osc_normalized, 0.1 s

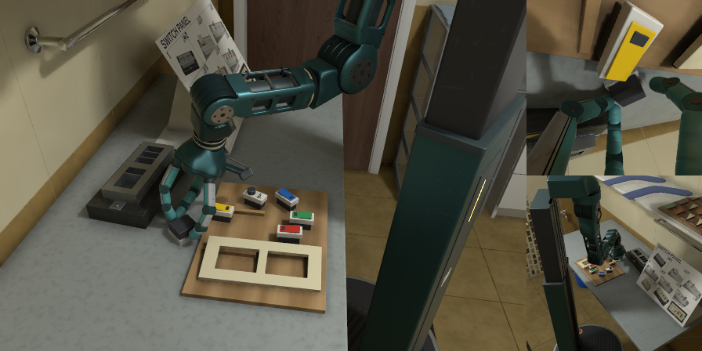R 245 371 32, 9 52 -85, -37 81 46, 35, tips 0 -9 152, 51 30 153, -8 4 153. Base. Camera -264 747 572, 51 -63 -59, -77 -64 2

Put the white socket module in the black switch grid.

[-0.001, -0.003, -0.011, 0.000, 0.000, 0.000, 0.54, 0.000, 0.000, 0.000, 0.000, 0.000, 0.000, 0.000, 0.000, 0.000, 0.000, 0.000, 0.000]
